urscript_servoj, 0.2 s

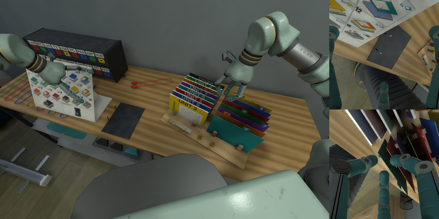R joints 66 65 -50 113 -134 131 -71, 419 -343 254, 0 15 -99, -35 -93 -14, 24, tips 0 -20 146, 17 10 147, -17 10 147. L joints 87 45 -85 73 -101 82 -53, 634 255 232, 21 -40 -89, 53 -72 45, 142, tips 0 82 147, 71 -41 147, -71 -41 147. Torso joints 424. Base. Head -13 52. Camera 99 -18 652, 60 -14 -79, -23 -97 0
servoj([1.1526, 1.1389, -0.8779, 1.9809, -2.3352, 2.2891, -1.2373]) # right
rq_move(212) # right
set_thumb([0.000, -0.020, 0.146]) # right
set_index([0.017, 0.010, 0.147]) # right
set_middle([-0.017, 0.010, 0.147]) # right
servoj([1.5209, 0.7860, -1.4894, 1.2788, -1.7610, 1.4375, -0.9198]) # left
rq_move(0) # left
set_thumb([0.000, 0.082, 0.147]) # left
set_index([0.071, -0.041, 0.147]) # left
set_middle([-0.071, -0.041, 0.147]) # left
set_torso([0.424])
set_base([0.000, 0.000, 0.0000])
set_head([-0.2281, 0.9086])

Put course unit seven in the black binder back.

servoj([1.2406, 1.0651, -1.0114, 1.9405, -2.4012, 2.2618, -1.4757]) # right
rq_move(211) # right
set_base([0.000, 0.000, 0.0001])
